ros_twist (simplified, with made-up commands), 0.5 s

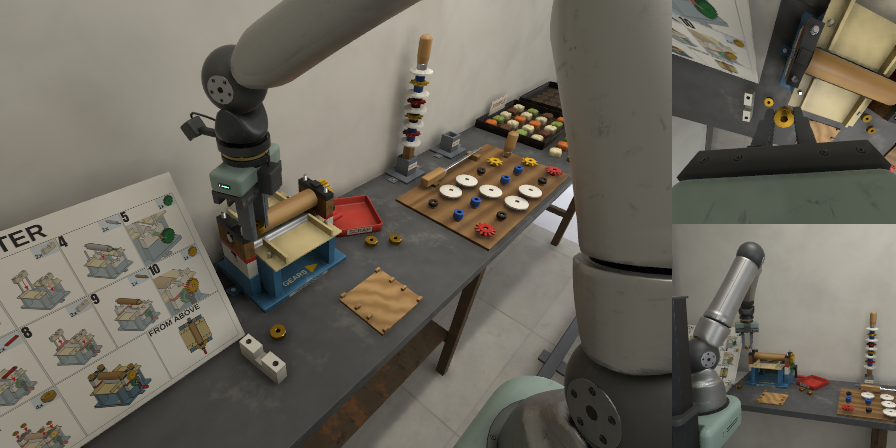R 524 46 198, 0 0 -100, 42 -91 0, 25. Base. Camera 111 284 569, 55 -56 -62, -70 -72 2

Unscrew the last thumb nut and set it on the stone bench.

twist: {linear: {x: -0.194, y: 0.003, z: -0.150}, angular: {x: -0.01, y: 0.01, z: -0.66}}
gripper: {position: 0.000}
cmd_vel: {linear: {x: 0.000, y: 0.000}, angular: {z: 0.000}}
